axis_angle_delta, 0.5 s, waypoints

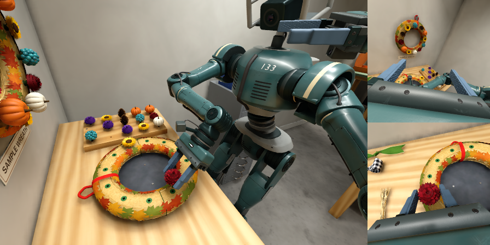R 508 146 94, 67 5 -74, 8 -100 1, 52. L 309 218 471, 71 -70 -7, -70 -71 12, 110. Base. Camera 649 443 473, -42 -75 -51, -89 46 5

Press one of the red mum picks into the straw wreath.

right position: 0.0 0.0 -0.8; rotation: 0.18 0.35 -0.92 0.4; gripper: 4.2
left position: 0.0 0.0 0.0
base: -0.1 0.0 0.0
